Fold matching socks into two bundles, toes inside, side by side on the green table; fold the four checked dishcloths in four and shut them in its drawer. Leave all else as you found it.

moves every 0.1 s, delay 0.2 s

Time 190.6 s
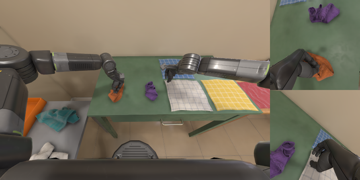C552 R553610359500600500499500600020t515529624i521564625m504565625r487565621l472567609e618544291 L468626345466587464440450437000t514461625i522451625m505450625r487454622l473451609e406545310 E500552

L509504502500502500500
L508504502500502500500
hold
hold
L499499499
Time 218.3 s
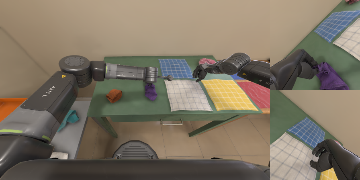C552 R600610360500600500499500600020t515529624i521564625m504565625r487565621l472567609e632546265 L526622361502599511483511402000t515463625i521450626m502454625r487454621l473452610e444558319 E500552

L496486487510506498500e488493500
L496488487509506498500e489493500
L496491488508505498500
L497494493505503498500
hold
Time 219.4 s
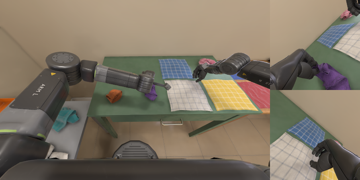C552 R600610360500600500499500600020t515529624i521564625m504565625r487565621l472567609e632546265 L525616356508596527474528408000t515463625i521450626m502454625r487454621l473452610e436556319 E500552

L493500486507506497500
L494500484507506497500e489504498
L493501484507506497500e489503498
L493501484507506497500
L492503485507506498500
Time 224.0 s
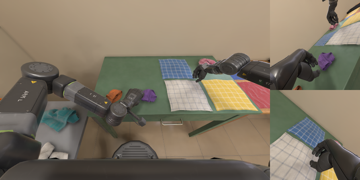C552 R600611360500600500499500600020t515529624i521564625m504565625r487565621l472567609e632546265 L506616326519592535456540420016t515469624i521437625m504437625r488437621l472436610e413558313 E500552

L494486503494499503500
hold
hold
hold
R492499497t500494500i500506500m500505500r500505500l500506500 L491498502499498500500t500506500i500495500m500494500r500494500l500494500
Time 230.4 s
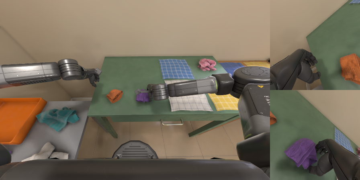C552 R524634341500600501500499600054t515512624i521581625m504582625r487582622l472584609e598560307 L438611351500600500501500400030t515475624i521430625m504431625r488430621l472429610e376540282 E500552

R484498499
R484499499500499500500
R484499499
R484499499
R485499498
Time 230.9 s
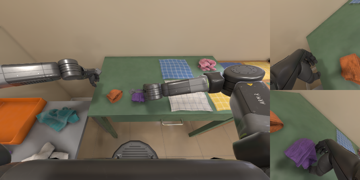C552 R516633341500600500499500600054t515512624i521581625m504582625r487582622l472584609e592562310 L438611351500600500501500400030t515475624i521430625m504431625r488430621l472429610e377540282 E500552

R486499498
R487499499
R489499500
R494498499
hold
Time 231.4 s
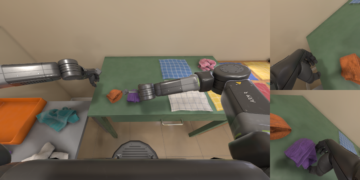C552 R509633341500600500499500600054t515512624i521581625m504582625r487582622l472584609e585563313 L438611351500600500501500400030t515475624i521430625m504431625r488430621l472429610e377540282 E500552

R501499499
hold
hold
hold
R510497499499500500500t500504500i500497500m500497500r500497500l500497500
R519495499t500509500i500492500m500491500r500492500l500491500
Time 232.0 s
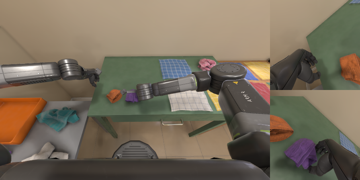C552 R507633341500600500499500600054t515512624i521581625m504582625r487582622l472584609e584563313 L439611351500600500501500400030t515475624i521430625m504431625r488430621l472429610e377540282 E500552

R524491501t500504500i500495500m500495500r500494500l500494500
R523486502t501512498i499494499m500497499r500494500l500495500
R522477505t500501500i500498500m500498500r500498500
R521471508t500503500i500496500m500495500r500495500l500496500
R521471509t499501501i500497501
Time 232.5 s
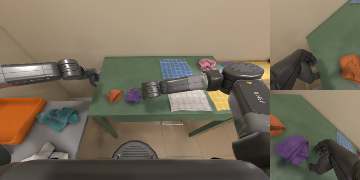C552 R518628342500600500499500600035t515523624i521573625m504575625r487574622l472575609e594558309 L438611351500600500501500400030t515475624i521430625m504431625r488430621l472429610e376540282 E500552

R524474510t500504500i500498500m500499500
R527478510t501516496i500492498m500496499
R530482510t500503500i500497500m500499500
R530485510t500496501i500501501
R531486510
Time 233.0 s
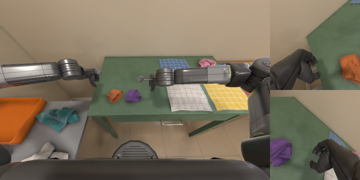C552 R530616348500600499499501600020t516532623i521566624m504569625r487570622l472573609e605550303 L438611351500600500501500400030t515475624i521430625m504431625r488430621l472429610e376540282 E500552

R531489510i500502500
R530491510
R527494508
R524495507
R515497504
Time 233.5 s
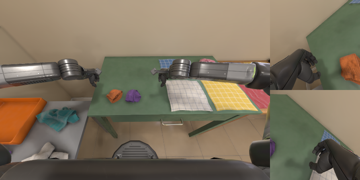C552 R545611353500600499499501600030t515524625i521569625m504570625r487570622l472572609e615547294 L438611351500600500501500400030t515475624i521430625m504431625r488430621l472429610e376540282 E500552

hold
R501499499
hold
hold
B500498500
B499491500
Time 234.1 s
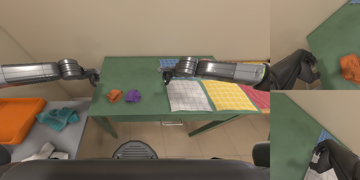C552 R549610354500600499499501600030t515524625i521569625m504570625r487570622l472572609e617547292 L438611351500600500501500400030t515475624i521430625m504431625r488430621l472429610e376540282 E500552

B497482500
B495472500
B494463500
B493455501
B492448501
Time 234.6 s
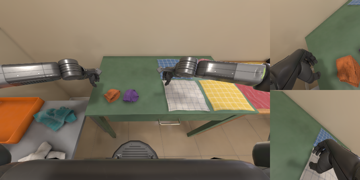C552 R550610354501600499499501600030t515524625i521569625m504570625r487570622l472572609e622547290 L439611351501600500501500400030t515475624i521430625m504431625r488430621l472429610e380540282 E500552

B491443500
B490440500
B490438501
B490436501
B490436501
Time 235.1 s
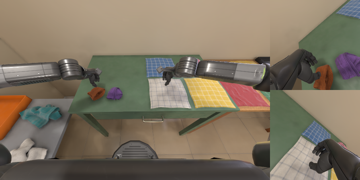C552 R549611354500600499499501600030t515524625i521569625m504570625r487570622l472572609e621547291 L439611351500600500501500400030t515475624i521430625m504431625r488430621l472429610e380540281 E500552

B490438500
B491442500
B492447500
B493453501
R497499500500500500500 B494460501
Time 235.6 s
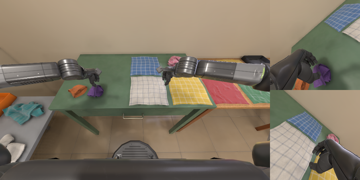C552 R548611355500600500499500600030t515524625i521569625m504570625r487570622l472572609e619547291 L438610351500600500501500400030t515475624i521430625m504431625r488430621l472429610e378540282 E500552

B495468500
B496477500
B497486500
hold
hold
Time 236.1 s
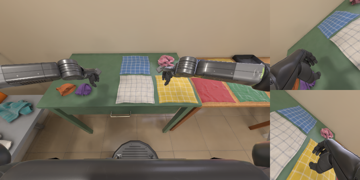C552 R548611355499600499499501600030t515524625i521569625m504570625r487570622l472572609e616547292 L438610351500600500501500400030t515475624i521430625m504431625r488430621l472429610e375540282 E500552

hold
R500499499
hold
hold
hold
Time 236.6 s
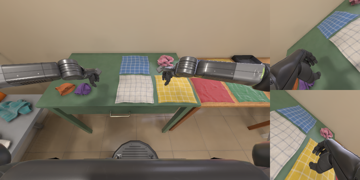C552 R549610354500600499499501600030t515524625i521569625m504570625r487570622l472572609e618547291 L439611351500600500501500400030t515475624i521430625m504431625r488430621l472429610e377540282 E500552

hold
hold
hold
R499499498500501501500
R496500497498502504500
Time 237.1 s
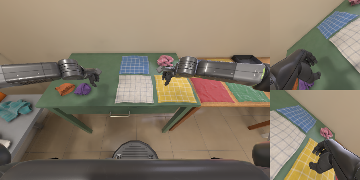C552 R549611354500600499499501600030t515524625i521569625m504570625r487570622l472572609e617547292 L438611351500600500501500400030t515475624i521430625m504431625r488430621l472429610e376540282 E500552

R492501496496503507500
R488502495495504510500e498499502
R483503493493507513500e499498502
R479502491491509517500e497500503
R476500491489511520500e497500503
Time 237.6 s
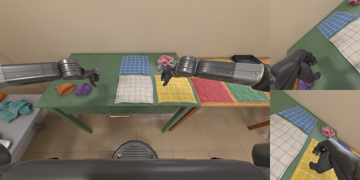C552 R543612352486599493505508600030t515524625i521569625m504570625r487570622l472572609e617547292 L438611351500600500501500400030t515475624i521430625m504431625r488430621l472429610e376540282 E500552

R473498490487513522500e497502503
R469495490485516525500e496501504
R466493491482519527500e497501504
R465489493479521529500e494501506
R464483496476524531500e495502505
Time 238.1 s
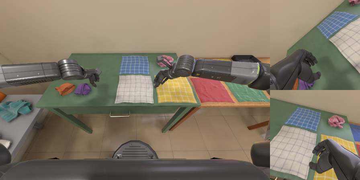C552 R529611348449584480519533592030t515524625i521569625m504570625r487570622l472572609e615548294 L438611351500600500501500400030t515475624i521430625m504431625r488430621l472429610e376540282 E500552

R464479499474526532500e495502505
R466475503471529534500e495502505
R468471508468531535500e495501505
R473469514465532534500e495501505
R477467520463533535500e492502507
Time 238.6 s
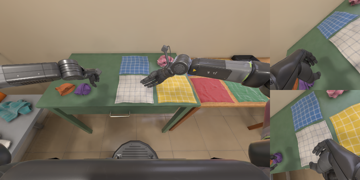C552 R509599348406533487521581554030t515524625i521569625m504570625r487570622l472572609e612549297 L438611351500600500501500400030t515475624i521430625m504431625r488430621l472429610e376540282 E500552

R483468527461534536500e492503507
R489469532460534536500e492502507
R495472536459534536500e493502506
R502476539459533536500e493502506
R508481542459534537500
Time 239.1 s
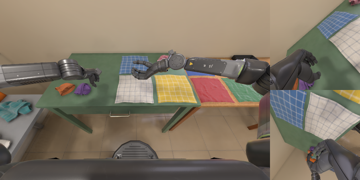C552 R499581364411482542475596489030t515524625i521569625m504570625r487570622l472572609e608549300 L438611351500600500501500400030t515475624i521430625m504431625r488430621l472429610e376540282 E500552

R514489542460534535500
R518495540460534535500
R521503537460533535500
R524510532461533534500
R525516527461533534500
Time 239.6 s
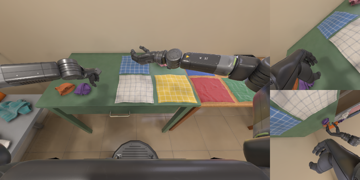C552 R507575387466493594413541472030t515524625i521569625m504570625r487570622l472572609e604549304 L438610351500600500501500400030t515475624i521430625m504431625r488430621l472429610e376540282 E500552

R525520521463533532500
R524524515465533531500
R522526509467532529500
R520528503468531527500
R517527498470529524500
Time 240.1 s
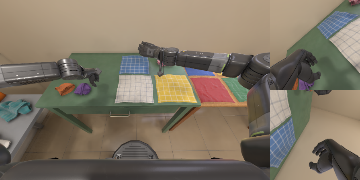C552 R522590399512556582407477529030t515524625i521569625m504570625r487570622l472572609e600549306 L438610351500600500501500400030t515475624i521430625m504431625r488430621l472429610e376540282 E500552

R514526493472528522500e493500504
R511524490474527519500e493499504
R508521488476525517500e493499504
R506520486478523515500e493500504
R505516486481521512500e494498503
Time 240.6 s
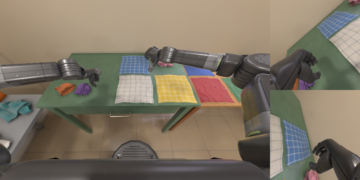C552 R528604395514589542440474576030t515524625i521569625m504570625r487570622l472572609e596550309 L438610351500600500501500400030t515475624i521430625m504431625r488430621l472429610e376540282 E500552

R504514486483519510500e493499504
R502511487485516508500e494499503
R501508488488512507500e495500503
R501506490491510505500
R501505492493508504500
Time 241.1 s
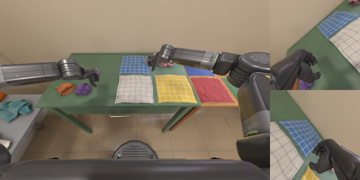C552 R530612388504600509473493596030t515524625i521569625m504570625r487570622l472572609e594550310 L438611351500600500501500400030t515475624i521430625m504431625r488430621l472429610e376540282 E500552

R501502495496505502500
hold
hold
R500499499t500499500i500501500r500501500 L508499506500501500500t500501500m500499500r500499500l500499500
R499499499m500501500 L515499512500502500500i500499500l500498500
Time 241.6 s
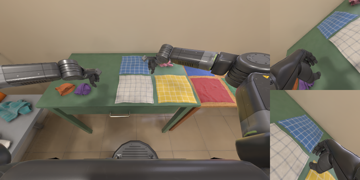C552 R530614385500600500483500599030t515524625i521569625m504570625r487570622l472572609e594551310 L438611351500600500501500400030t515475624i521430625m504431625r488430621l472429610e376540282 E500552

R499500500 L521500517500503500500t500501500
R500501500 L522501519500504500500
R499502500 L523502521501504500500
R499502500 L524502522501503500500
R499503499 L524504522501503500500
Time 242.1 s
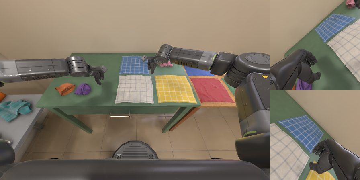C552 R529615385500600500483500598032t515524624i521570625m504571625r487571622l472572609e593551310 L447612359500600499496499400031t515476624i521430625m504430625r487429621l472427610e384540292 E500552

R499505499 L524506522500504500500e525501523
R499506500 L524506522500504500500
R499506500 L523507522501504500500
R499506500 L522508522501503500500
R498507499 L521508522501503500500
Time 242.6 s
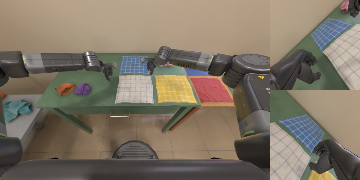C552 R528618385500600500483500598032t515524624i521570625m504571625r487571622l472572609e592553311 L459615370500600500490500401032t515476624i521429625m504430625r487429621l472427610e396541303 E500552

R498508499 L519510520500503500500
R498510499 L517512518
R498512500 L515515516501502500500
R498512500 L513517515501502500500e521511511
R499512499e497504501 L511518513
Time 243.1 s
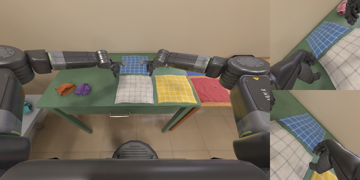C552 R527623386500600500483500598032t515524624i521570625m504571625r487571622l472572609e590556311 L469621382500600500485500401032t515476624i521429625m504430625r487429621l472427610e407546310 E500552

R499511499 L510516511500501500500
R500506499500499500500 L506509506
R500502499
L500499499501500500500
hold
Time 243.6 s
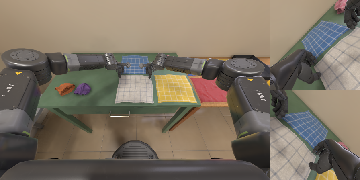C553 R527628385500600500482500598032t515524624i521570625m504571625r487571622l472572609e589557311 L473628387500600499483499401032t515476624i521429625m504430625r487429621l472427610e414550313 E500552

hold
hold
R500502499 L500502499
R499509499 L499509499
R499514499 L499513499
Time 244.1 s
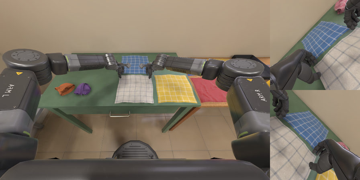C552 R527628386500600500482500598032t515524624i521570625m504571625r487571622l472572609e589557311 L473628387500600500483500401032t515476624i521429625m504430625r487429621l472427610e414550313 E500552

R500515499 L500514499
R500512499 L500511499
R500506499 L500507498
R500505498 L500505498
R500504499 L500504499
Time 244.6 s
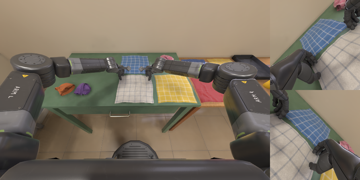C552 R526633386500600500482500598032t515523624i521570625m504570625r487571622l472572609e588561312 L473634387500600500483500401031t515476624i521429625m504430625r487429621l472427610e415554314 E500552

Lt501501500
Ri500501500 L500503499
R501503498
Lt501501501
Li501500501
Rm499500501
hold
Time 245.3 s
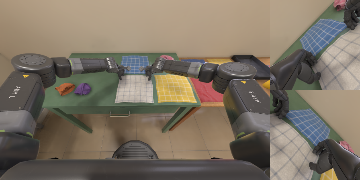C552 R527633386500600500482500598032t515523624i521570625m504570625r487571622l472572609e588561312 L473633388500600500483500401031t515477625i521430626m504430625r487429621l472427610e415554314 E500552

Rt500503500i500499500m500498500r500497500l500497500 Lt501497500i500503500m500502500r500503500l501502500
Rt500505500i500496500m500495500r500495500l500495500 L500503497t500494500i500506500m500505500r500505500l501505500
R501503497r500495500l500495500 L500502497i500507500
R501502496t500505500i500496500m500495500r500495500l500495500 L499502497t500494500i500507500m500505500r500505500l500505500
R501502496t500505500i500496500m500495500r500495500l501495500 L499502497t501494499i500507499m500505500r500505500l500505500
Rt501505500i500496500m500495500r500495500l501495500 L499502496t501494499i500507499m500505500r500505500l500505500
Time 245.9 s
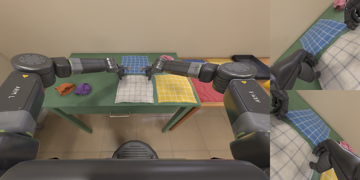C552 R526633386500600500482500598023t514527625i521566625m504565625r487564622l472566609e588561312 L473633387500600500483500401019t514471625i521438626m504436625r487435621l473433610e415554314 E500552

R501502497t501506500i500496500m500495500r500495500l500495500 L498502496t500494500i500506500m500505500r500505500l500506500
R502502496t501506500i500496500m500495500r500495500l500495500 L498502496t500496500i499505500m500505500r500505500l500506500
Rt500506500i500496500m500495500r500495500l500495500 L498502496t500496500i499506500m500505500r500505500l500506500
R501502496t500506500i500495500m500495500r500495500l500495500 Lt500495500i500507500m500505500r500505500l500506500
Rt500506499i500495500m500495500r500495500l500495500 L498502497i500506499m500505500r500505500l500506500
